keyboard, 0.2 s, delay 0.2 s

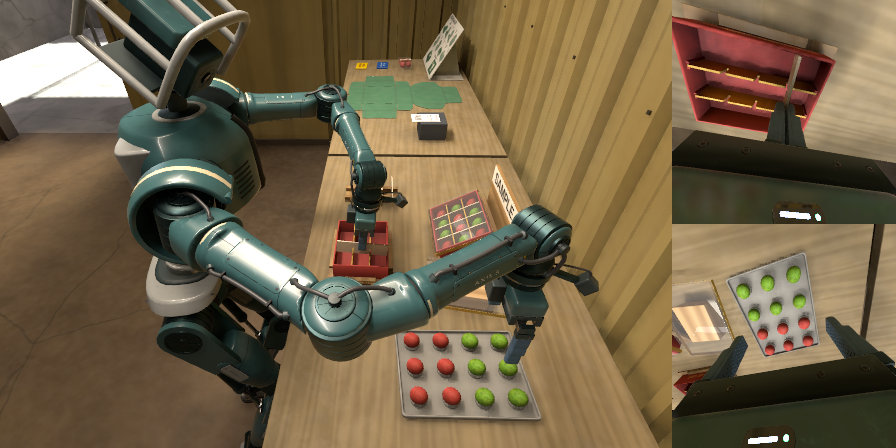R 266 559 408, -1 100 0, -10 0 -100, 110. L 42 663 746, -8 100 0, -9 0 -100, 2. Base. Camera 746, -2 62 78, 100 4 0

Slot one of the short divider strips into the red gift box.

L> a1 f2 l1 x2
